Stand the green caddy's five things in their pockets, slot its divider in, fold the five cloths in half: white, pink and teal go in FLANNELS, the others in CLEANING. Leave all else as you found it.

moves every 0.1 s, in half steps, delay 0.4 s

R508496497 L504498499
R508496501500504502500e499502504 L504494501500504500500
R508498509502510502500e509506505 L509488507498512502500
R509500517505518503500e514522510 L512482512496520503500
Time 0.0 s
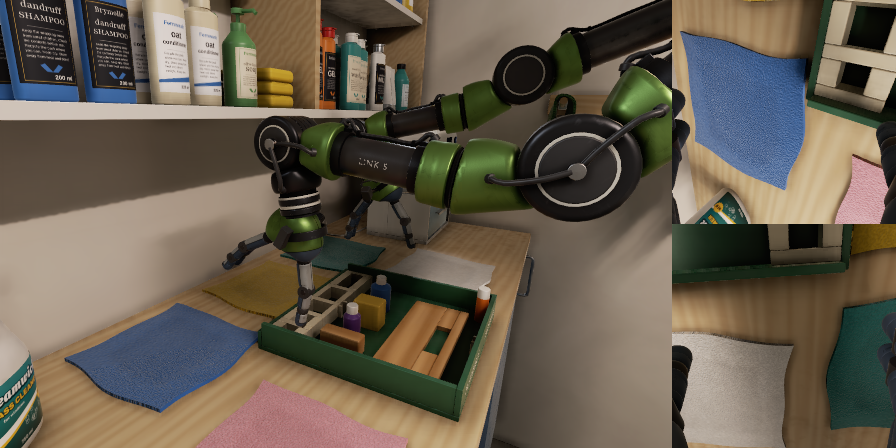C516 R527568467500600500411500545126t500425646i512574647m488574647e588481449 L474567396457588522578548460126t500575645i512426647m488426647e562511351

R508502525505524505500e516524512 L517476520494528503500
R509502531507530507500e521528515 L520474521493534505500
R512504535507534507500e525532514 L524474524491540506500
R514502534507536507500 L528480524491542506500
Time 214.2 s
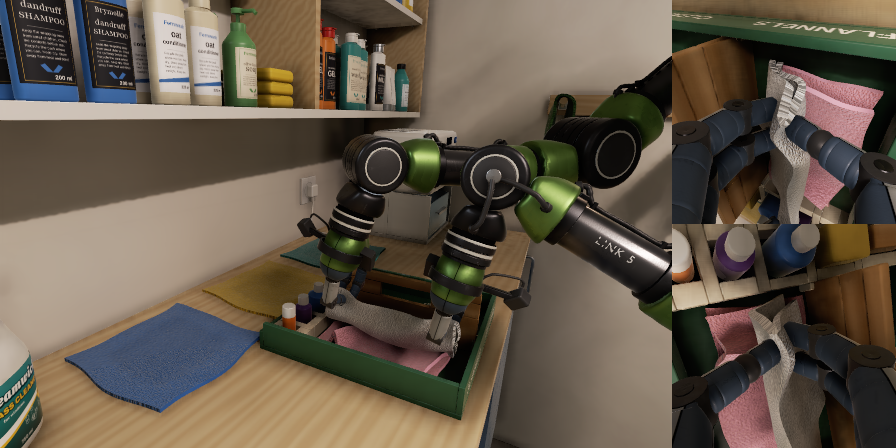C516 R505571399502586551553456573001t500490643i512507646m488511645e598511404 L541573379506587550449545427002t500509643i512489646m488491646e617546323

R502498500 L502498500
R501500496 L502500498
R499504492 L499504492500498500500
R496506488 L496506488
R496508486 L495508485498498500500
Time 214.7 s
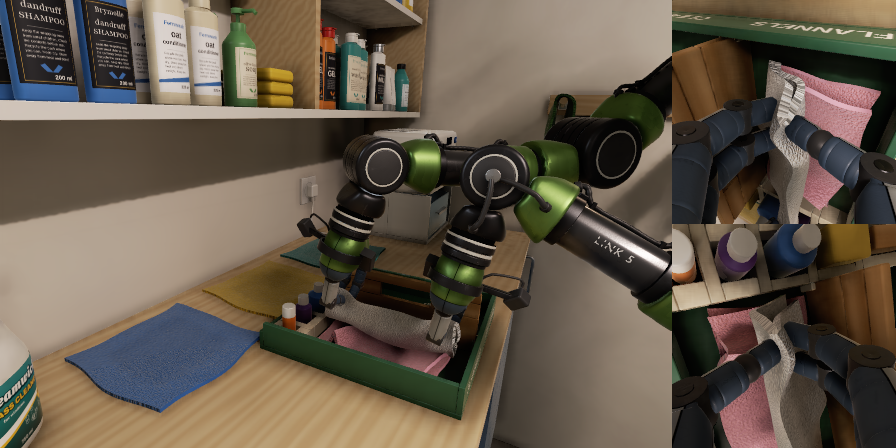C516 R505571399501586551553456572001t500490643i512507646m488511645e598512404 L541574379506587549449545427002t500509643i512489646m488491646e617546323

R494508485498500502500 L494510485
R495510483 L493512483498500502500
R495510483 L493512483
R493508483498498502500 L493510483498500502500
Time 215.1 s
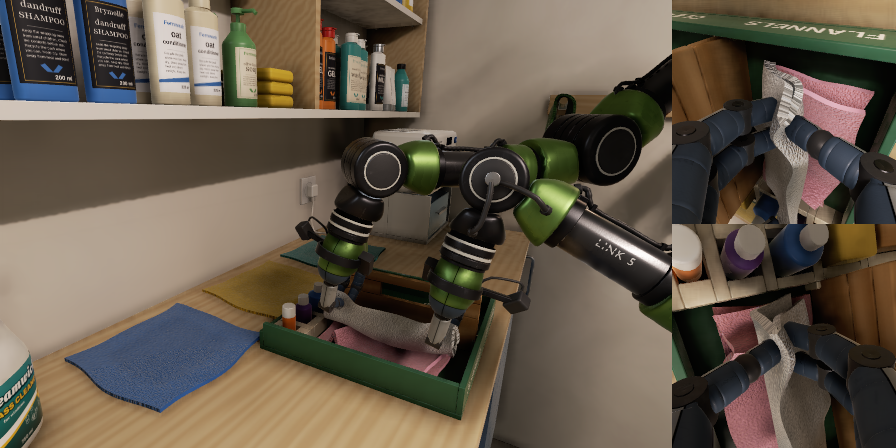C516 R504573397501586551553456572001t500490643i512507646m488511645e596509402 L540575378505587549449545426002t500509643i512489646m488491646e617546323

R494508485 L495508485
R496508488t500508497 L496506486
R496506490500500502500 L496506490
hold
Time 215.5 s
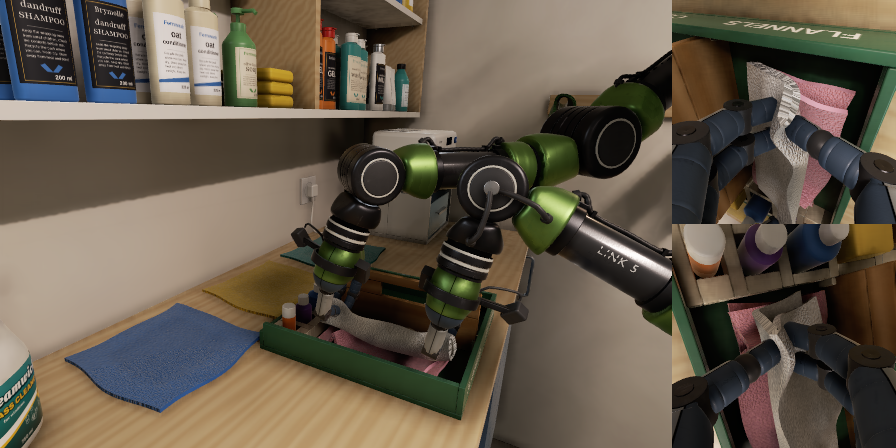C516 R502574394501586551553457573001t500490643i512507646m488511645e595507401 L538577375505587548449544426002t500509643i512489646m488491646e618546323

R502500498500500502500 L500502498
hold
R504498499
Ri500490496
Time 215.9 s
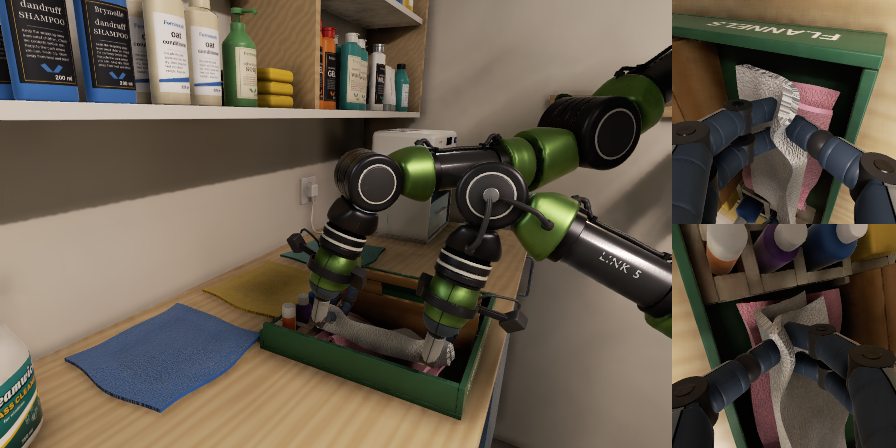C516 R501576392500586551553457573001t500491643i512507646m488511645e593504400 L537578373504588548449543426002t500509643i512489646m488491646e618546322

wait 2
Rt500505498i500493497m500497499 L504496499t500496498i500506497m500506497
R504496501t500492501i500507500m500508501 L504496499498500500500t500508501i500493500m500493500
R504494501498500502500t500476502i500520500m500522502 L504494499t500524503i500478501m500478501
R504494501t500472502i500525500m500525502 Lt500529503i500476501m500475501
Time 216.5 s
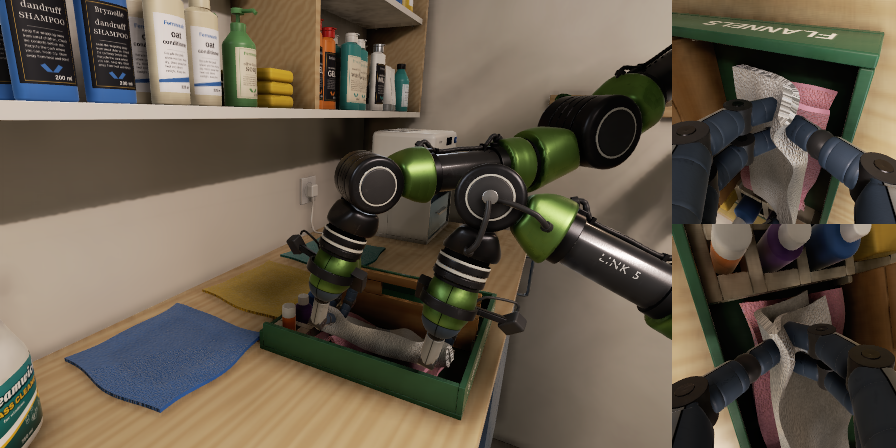C516 R501576392499586550554458573001t500490643i512507647m488511645e593504399 L537578372504588548449543426002t500509643i512489646m488491646e618546322

R504494501t500477501i500523500m500521501 L502494502t500523502i500478501m500476501
R502494502i500518500 L502496502498500502500t500512500
R502494502 L502496500t500510500
R502494500498500500500 Lt500510500
L500496498t500511500
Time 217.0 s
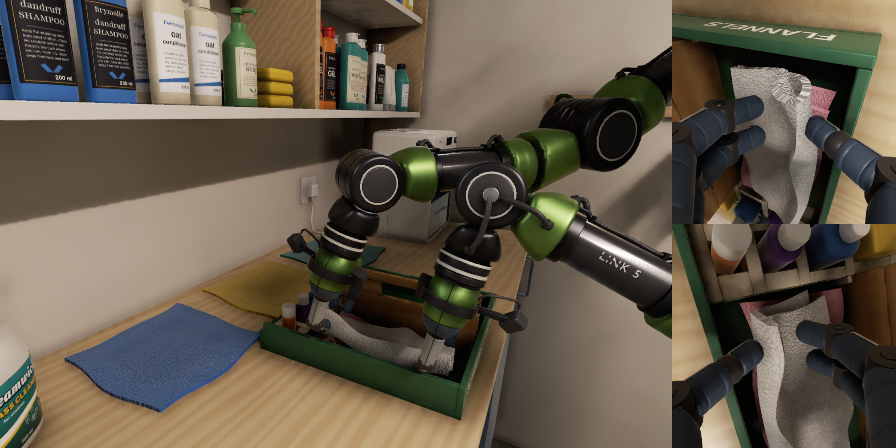C516 R501576392499587550554459573043t500468645i512525647m488531647e594505400 L537578372504588547449543425042t500530646i512470647m488472647e618546323

R502496500 L500496498498498500500
R502494500 Lt500511500
R502494500498498500500 L501496496
Lt500510500
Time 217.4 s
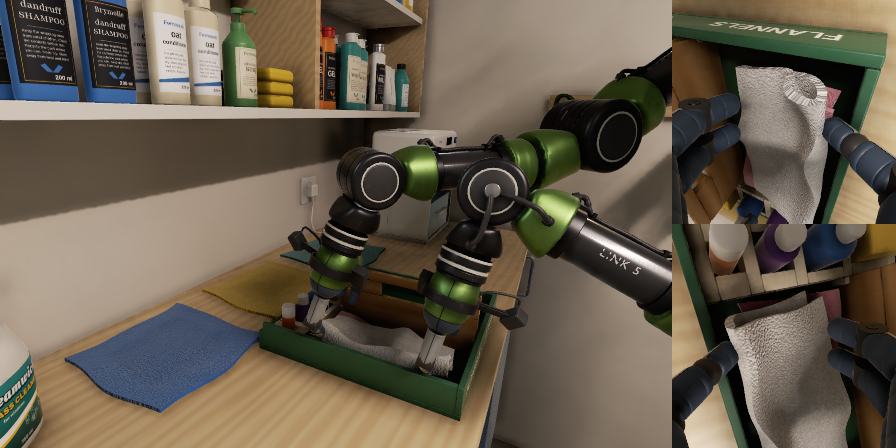C516 R501575392499587549554459574061t500460645i512539647m488538647e594506400 L537577373504588547448542425057t500536645i512461647m488462647e618546323

R504496501 L501496496498500500500
R504496501
R502494502500500502500 L502496498
R502494500498500502500 L502496498498498500500
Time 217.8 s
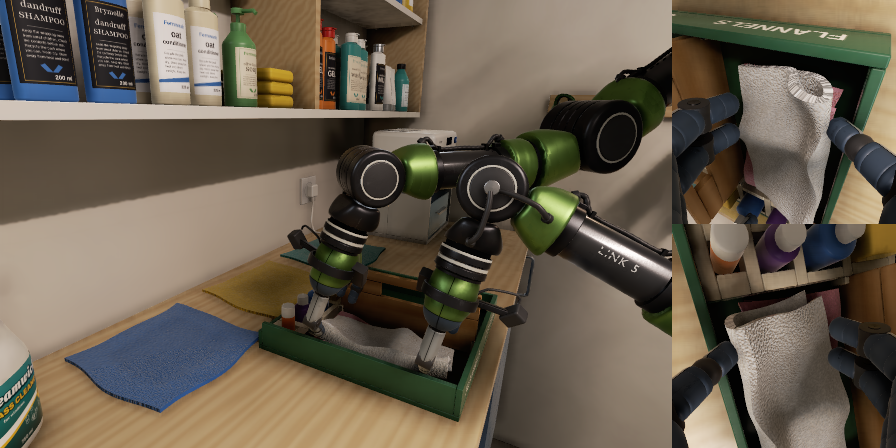C516 R501574392498587549554460574061t500460645i512539647m488538647e594506400 L537576373503589546449541425061t500539645i512461647m488462647e618546323

R502494500
R504492499 L501492496t500505500
R502486500 L501486494498500502500t500503500
R501478496 L499478494
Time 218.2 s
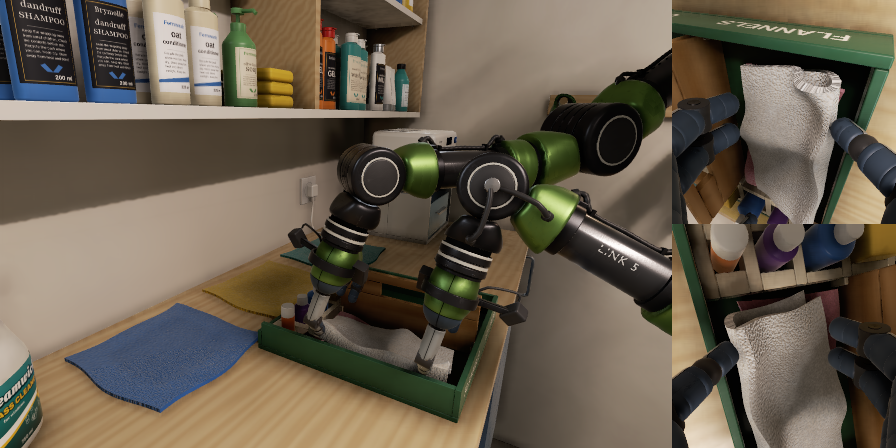C516 R501574392498587548553460575061t500460645i512539647m488538647e595507401 L537576373504589546449541425064t500542645i512461647m488461647e618546323

R501470494 L499472494498500502500t500500501
R499464494498500500500 L499466494t500495500
R499462494 L499462492498498500500t500494500
R499460494 L499462492
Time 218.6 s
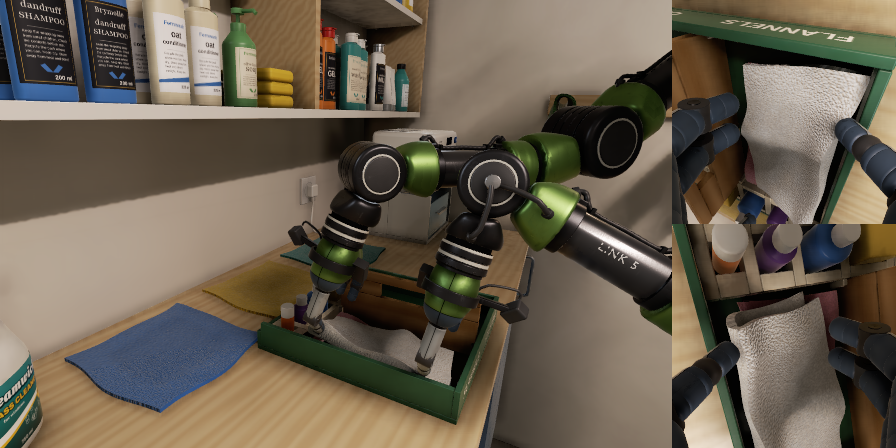C516 R501573392497588548554461575061t500460645i512539647m488538647e595507401 L537575372503589545449540424067t500546645i512461647m488461647e617546323

R499464492 L499464494498500500500
R501470494498498502500 L499470494
R501478496 L499478496
R502486498 L502486498
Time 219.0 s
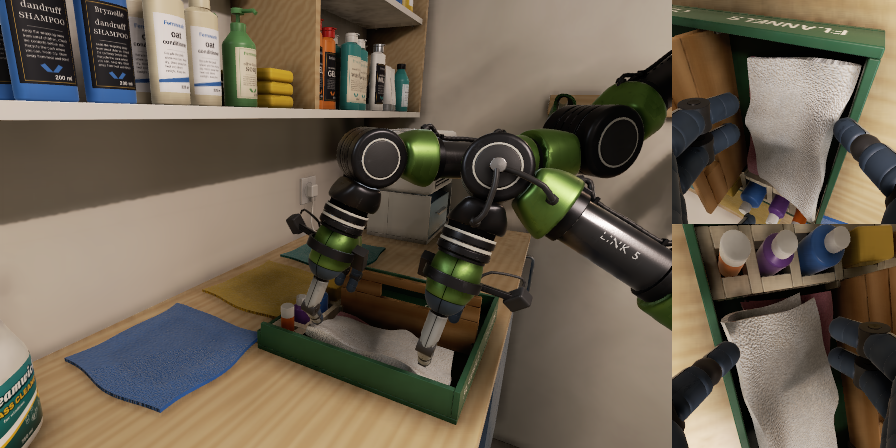C516 R500567390497588547554462575061t500460645i512539647m488538647e595507400 L536569370502590544449539423063t500542646i512461647m488461647e615546324

R502492500500500500500
hold
L502498502
hold
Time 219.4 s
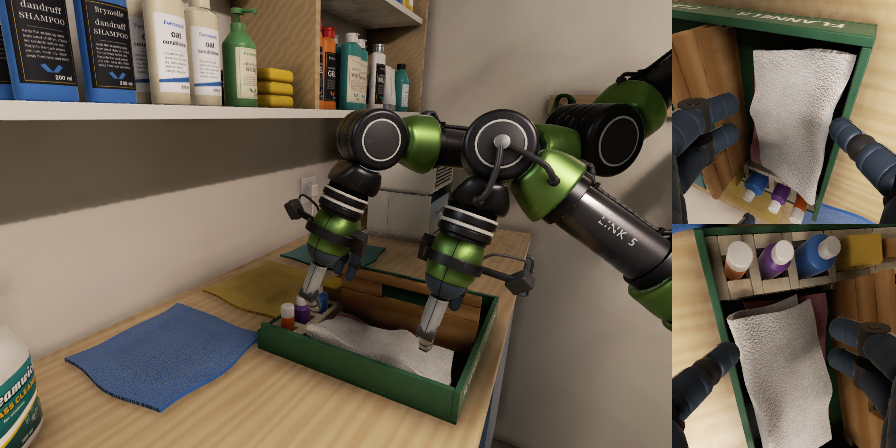C516 R500562389496589546553463576061t500460645i512539647m488538647e595507400 L536564369502590544449539423062t500540646i512461647m488461647e613546325

R504498501
hold
hold
R506486511497502505500t500495500i500505500m500506500 L503488506497502507500t500505500i500495500m500495500
R507474521493504507500 L502476514494502513500
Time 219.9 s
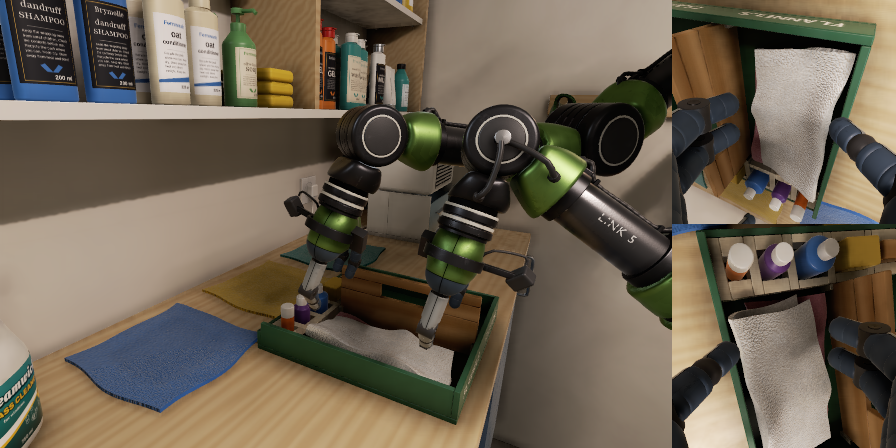C516 R500562389496588546553462576061t500460645i512539647m488538647e595506400 L536564369502590544449539423062t500540646i512461647m488461647e613546325

R510460539488506512500 L502460524491506522500t500504500
R513452555484510517500 L501452534488510526500
R519454578480516517500 L500452549486518527500
R523460595478522516500 L497460559483524523500
R525470607478530512500 L494470566482528517500
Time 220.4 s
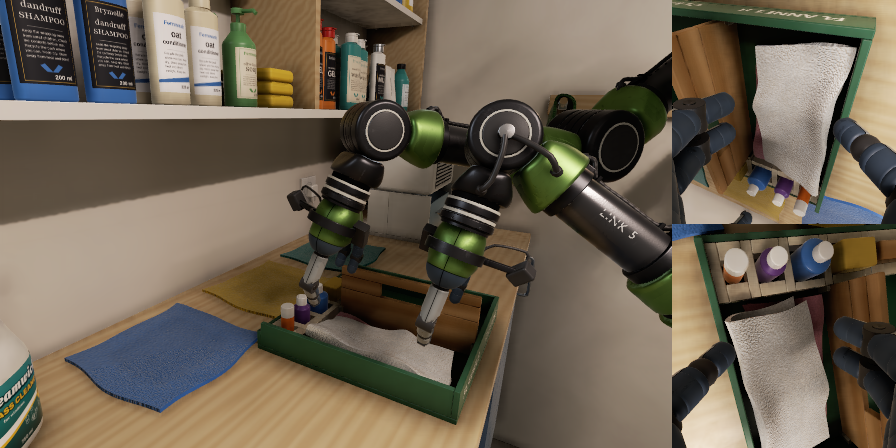C516 R500559391494590544556467576070t500456645i512543647m488543647e597511402 L536561371497591541446534423070t500545646i512457647m488457647e613546325

R528478611479534509500 L491478568484532513500m500499500
R530484611481536507500 L491482568485534510500
R532488610483536505500 L489484569487536510500
R534490608483536505500 L489486571489538510500
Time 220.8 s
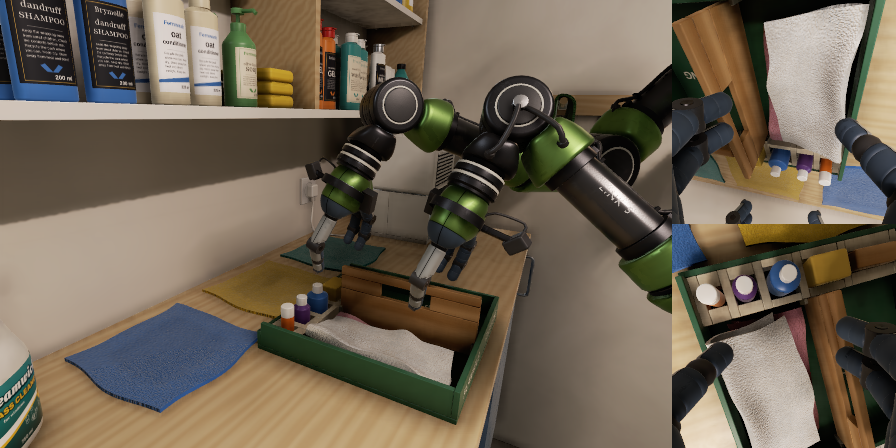C516 R504552408490594532569483571071t500455645i512543647m488544647e604519411 L535554381489594533431517429071t500545646i512457647m488457647e610546329

R533494606485538505500 L487490571489538510500
R535498606485538505500 L486494575489536510500
R533500606485538506500 L482496578489536510500
R533502606485536506500 L480498580487536510500
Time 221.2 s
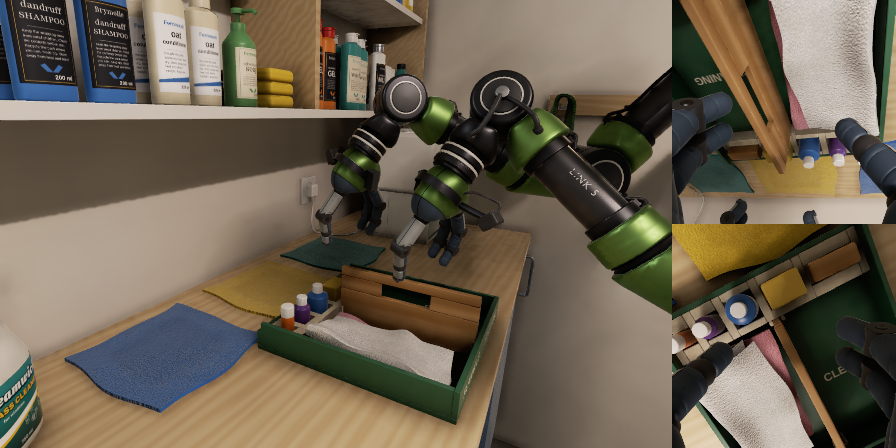C516 R508550424492597525581492558071t500455645i512543647m488544647e608524421 L533552391490595528419509442071t500545646i512457647m488456647e605544336

R533502604485534508500 L479500582487538510500
R533504602487534508500 L479500584485538508500
R534506600487532508500 L479502584485538508500
R534508598487532508500 L479502584485536508500
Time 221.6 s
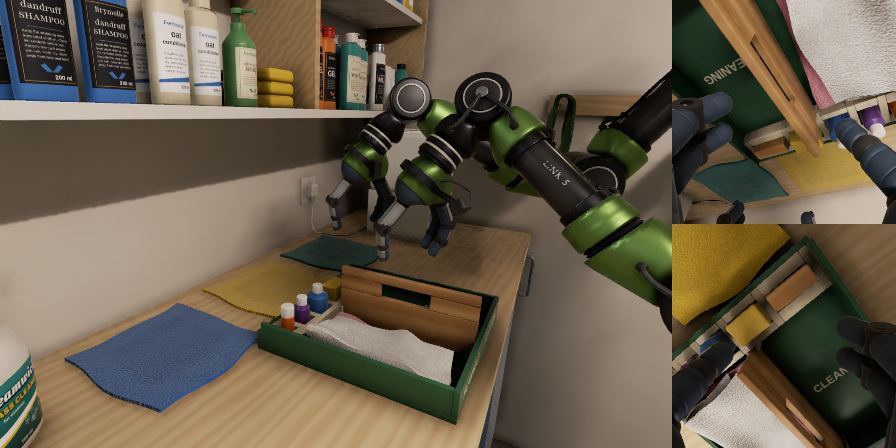C516 R514550442493598517592500539071t500455645i512543647m488544647e613528428 L529551404491597524408501461071t500545646i512457647m488456647e600542343

R534510596487530508500 L477504587485536510500
R533510594489530510500 L478506589485536510500
R533510592491530509500 L478508591488538512500
R535510592494532511500 L479510595490538514500
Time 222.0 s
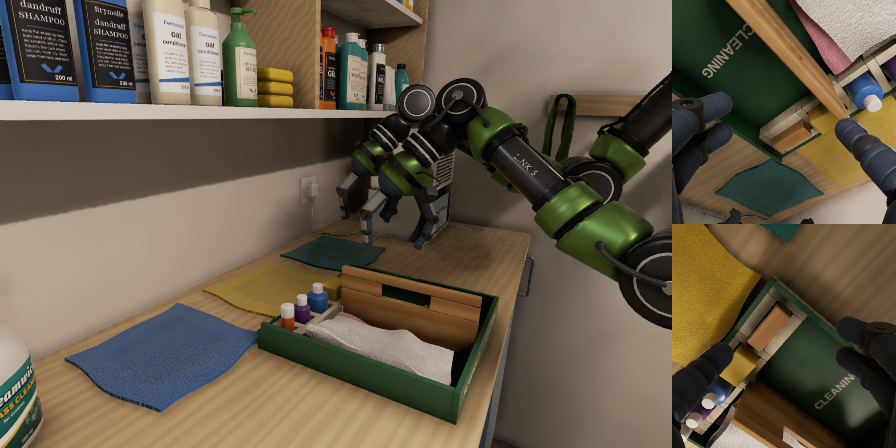C516 R519551459491599510598507521071t500455645i512543647m488544647e618530435 L526552418490598517402493482071t500545646i512457647m488456647e596538352

R535512592494532513500 L479512597492538513500
R535516592494532515500 L482516600494538515500
R535524592496532515500 L482522602494538515500
R535530592498532514500 L482528604497538517500
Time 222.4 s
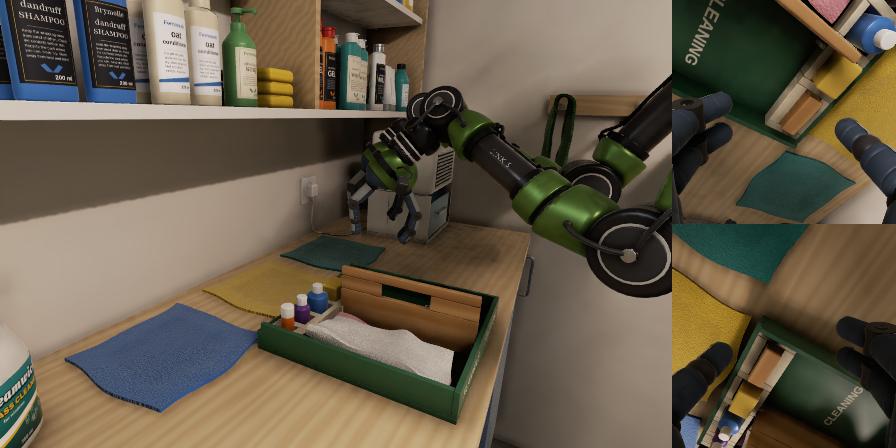C516 R524553475487599506599513502071t500455645i512543647m488544647e623532440 L522553434487599511401487505071t500545646i512457647m488456647e592534361

R533532590498530514500 L482532604497536517500
R531532578498526512500 L485532594498532514500
R525528567498522512500 L489528583498528512500
R520524549501518508500 L492524564500522510500
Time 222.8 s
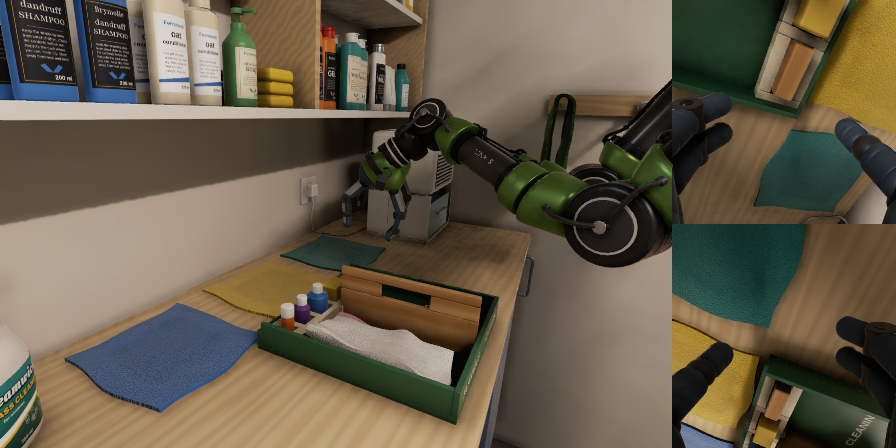C516 R530558493479598506596522481071t500455645i512543647m488544647e629534443 L518558454480598510407478530071t500545646i512457647m488456647e589528370

R516518538503514506500 L493518548503518508500
R509510521503510504500 L496510527
hold
hold
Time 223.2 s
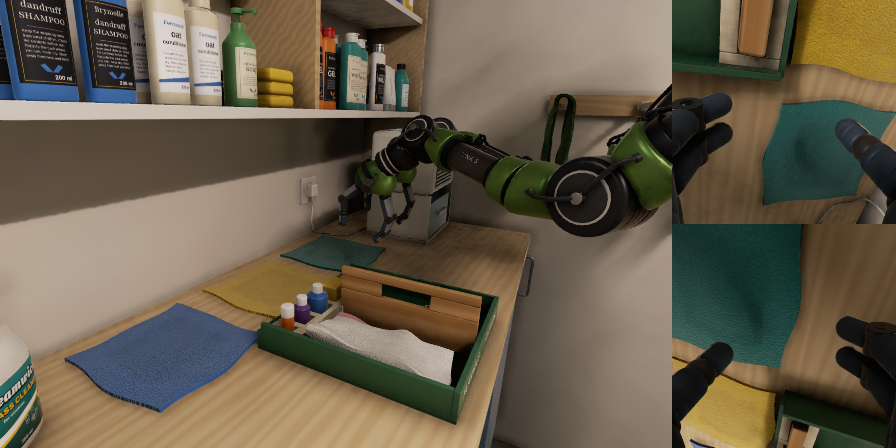C516 R534562503474596508591527470071t500455645i512543647m488544647e634536445 L516562467476596511414473543071t500545646i512457647m488456647e587522377

hold
hold
hold
R499496496 L501498496
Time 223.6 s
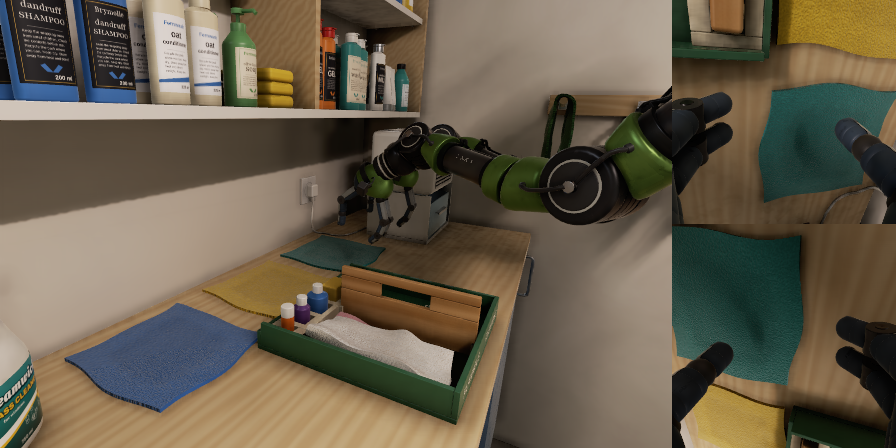C516 R535564506473596510589529466071t500455645i512543647m488544647e635536445 L515564471475596514417471547071t500545646i512457647m488456647e587520379

R499496494 L499498494
hold
hold
R501498496 L501498496
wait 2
B502499500
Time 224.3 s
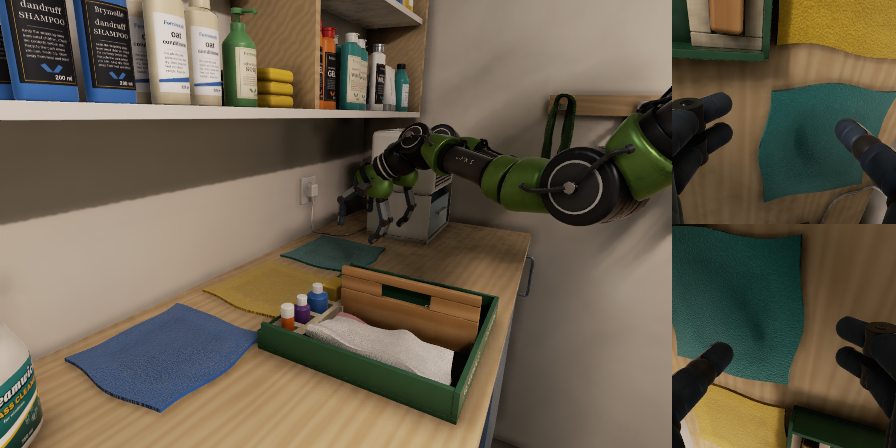C516 R535564506473596510589529466071t500455645i512543647m488544647e634536445 L515564470475596514417471547071t500545646i512457647m488456647e587520379

B510494500
B523486500
B534480500
B538477500
B534479500
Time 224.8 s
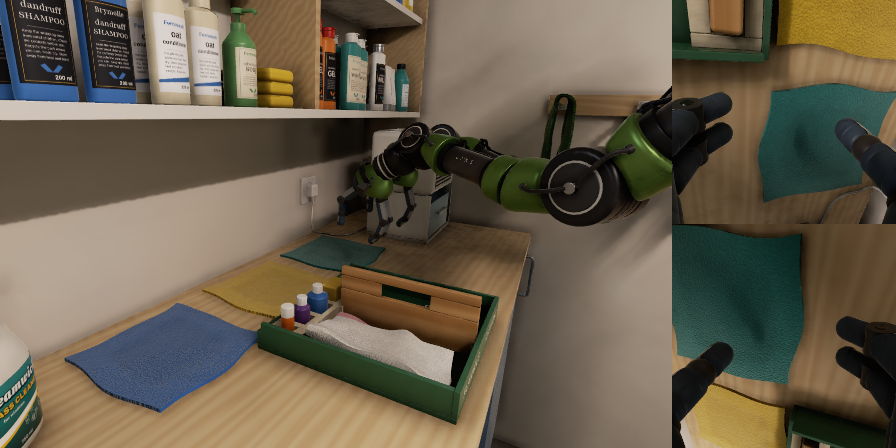C516 R534563507472596510589529466071t500455645i512543647m488544647e634536446 L514563472474596515417470547071t500545646i512457647m488456647e586520380

B524485500
hold
hold
hold
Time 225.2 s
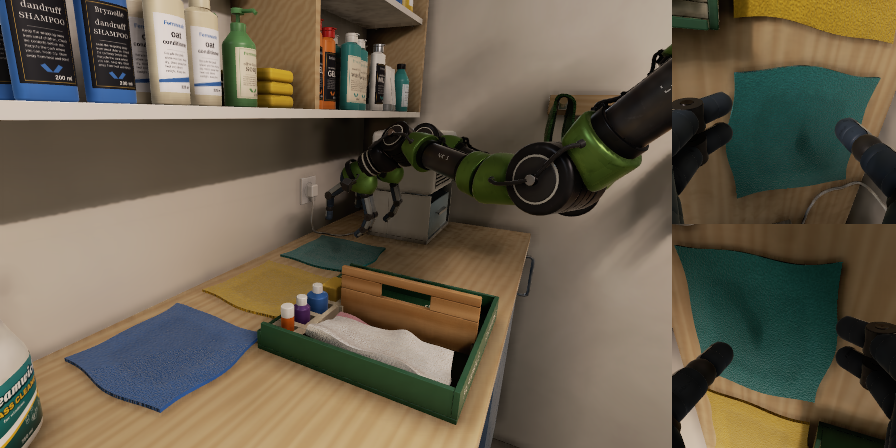C516 R524565522473596510590529466071t500455645i512543647m488544647e625536461 L504565486475596514416471547071t500545646i512457647m488456647e577520394

hold
hold
hold
hold
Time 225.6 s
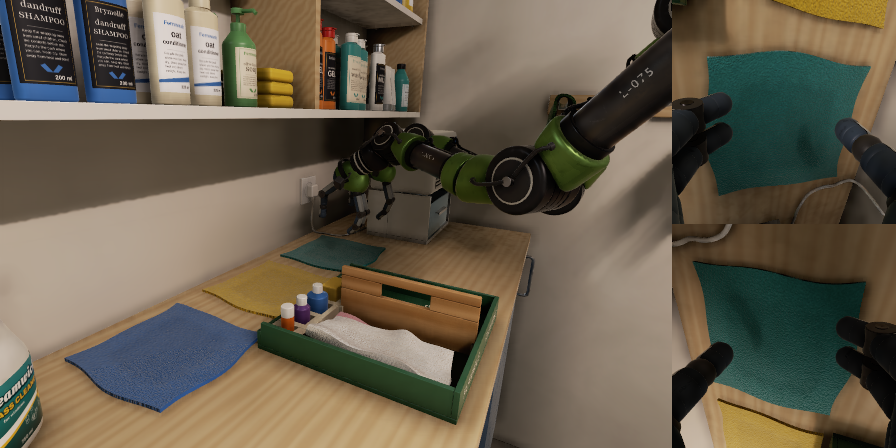C516 R525563522472596510589529466071t500455645i512543647m488544647e624537462 L505563487474596515417470547071t500545646i512457647m488456647e576521395

hold
hold
hold
hold
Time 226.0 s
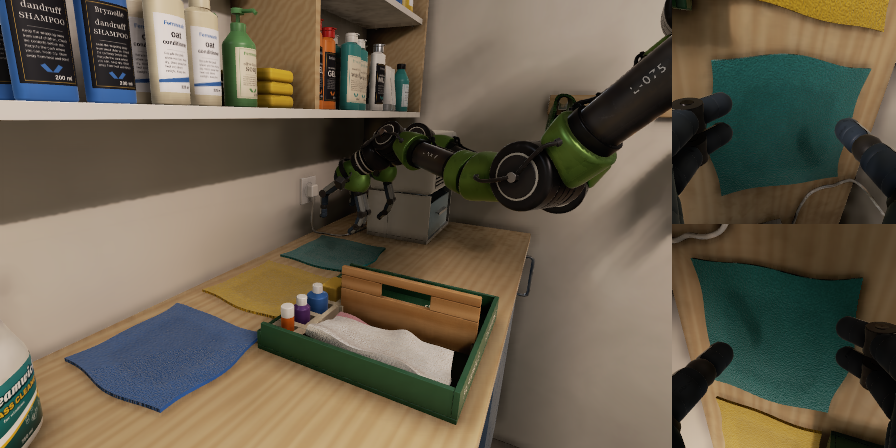C516 R523564524473596510589529466071t500455645i512543647m488544647e623536463 L503564488475596514416471547071t500545646i512457647m488456647e576520396

hold
hold
hold
hold
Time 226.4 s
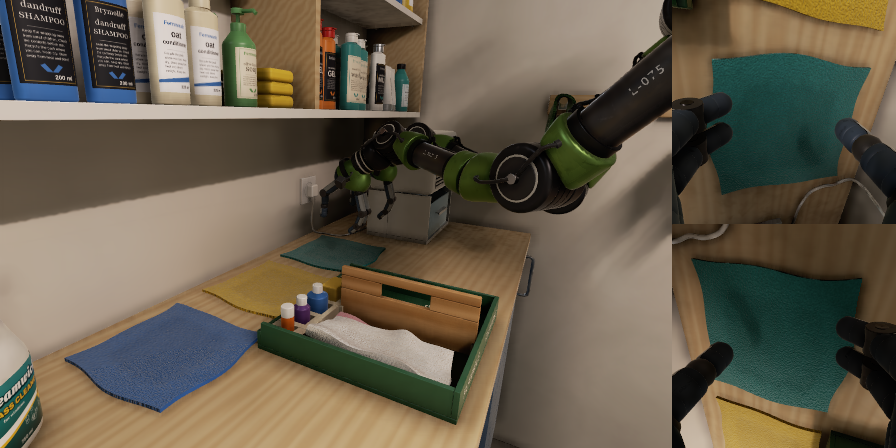C516 R524564523473596510589529466071t500455645i512543647m488544647e624536463 L504563487475596514417471547071t500545646i512457647m488456647e576521396

Re496506503 L503496495e498506502
Re494512503 Le498512502
R501496496e493518505 Le496518503
Re491520506 Le497520505
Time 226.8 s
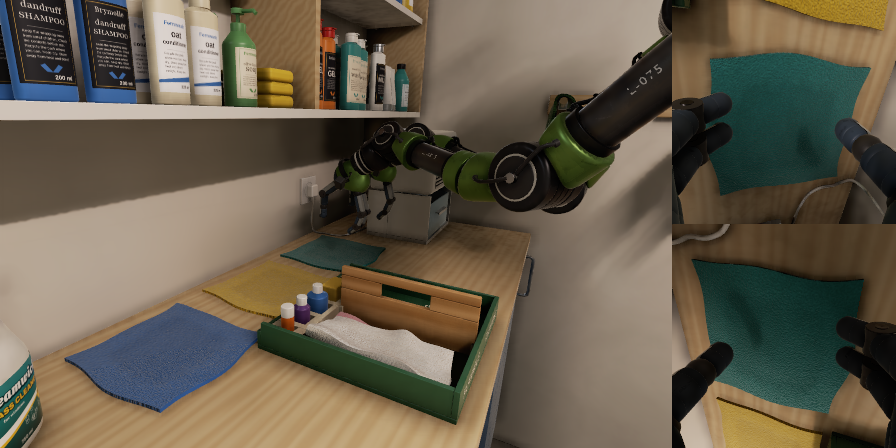C516 R524564524473596510589529466071t500455645i512543647m488544647e624536463 L504564488475596514417471547071t500545646i512457647m488456647e576520396

Re491524506 L500496498e497524505
Re489526508 Le495528505
Re487530508 L501496496e495530505
Re487532510 Le495534507
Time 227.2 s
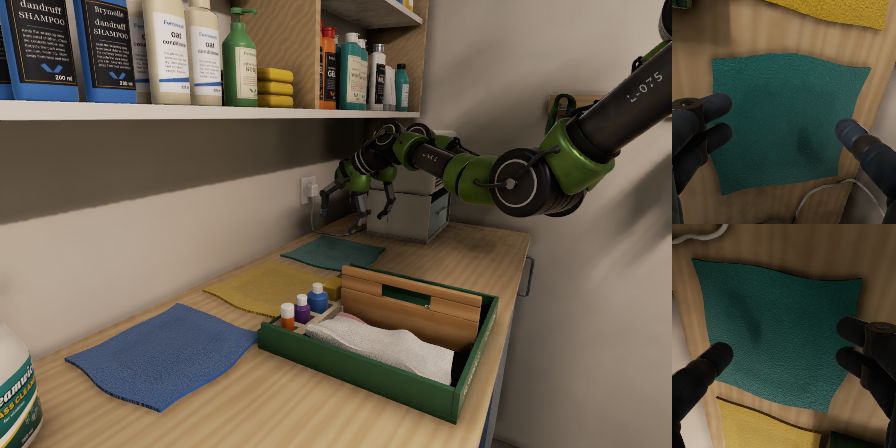C516 R524564523473596510589529466071t500455645i512543647m488544647e623539463 L504564488475596514417471547071t500545646i512457647m488456647e576523396

Re485536510 Le493536509
Re483538511 Le493538509
Re482538513 Le494538511
R502496498e482538513 Le492538511
